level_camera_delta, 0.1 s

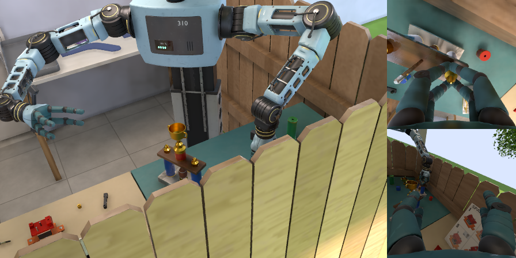R -422 647 875, 93 7 -37, -32 -35 -88, 112, tips 19 -66 131, 19 66 131, -19 66 131, -19 -66 131. L 160 880 895, 0 100 0, -65 0 -76, 0, tips 19 2 128, 19 -7 132, -19 -4 130, -19 6 131. Base. Camera 1035, -5 62 78, 100 8 0

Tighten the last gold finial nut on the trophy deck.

R500500500500500500500 L500501500500464500502t500512503i500494499m500491500r500507500 B500500500
